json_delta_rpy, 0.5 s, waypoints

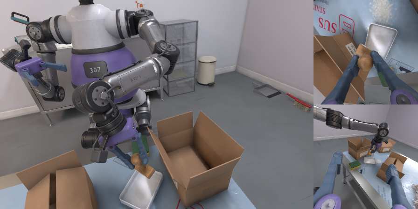R 381 -83 323, 46 87 -18, 87 -48 -8, 100. L 642 230 144, 8 33 -94, 3 -94 -33, 23. Camera 932 305 498, -85 -2 -53, 3 100 -8

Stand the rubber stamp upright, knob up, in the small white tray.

{"right": {"position": {"x": -0.1, "y": 0.2, "z": 0.0}}, "left": {"position": {"x": 0.2, "y": -2.8, "z": -28.6}, "rotation": {"roll": -0.1, "pitch": -0.2, "yaw": -0.1}, "grip": 0.14}}
